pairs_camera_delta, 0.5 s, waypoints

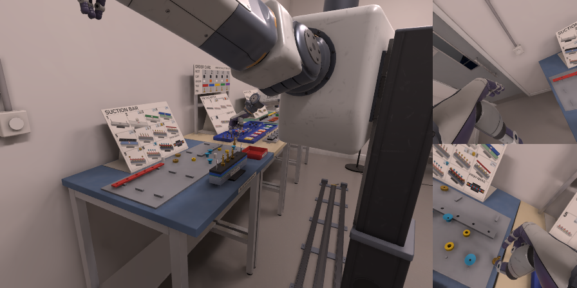R 108 -65 1362, -13 99 6, -87 -14 47, 15, tips 15 26 125, 15 68 126, 6 43 74, -10 40 66, -21 39 59. L -184 -259 454, -1 96 28, 98 6 -19, 96, tips 15 12 123, 21 -106 124, 4 -106 125, -13 -107 122, -28 -104 102. Base. Camera 1257, 1 -96 -28

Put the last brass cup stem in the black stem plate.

R: position x=-1 y=+57 z=+16 thumb thumb_x=+0 thumb_y=+0 thumb_z=+0 index index_x=+0 index_y=-1 index_z=+0 middle middle_x=+0 middle_y=+0 middle_z=+0 ring ring_x=+0 ring_y=+0 ring_z=+0 little little_x=+0 little_y=+0 little_z=-1 | L: position x=+0 y=+0 z=+0
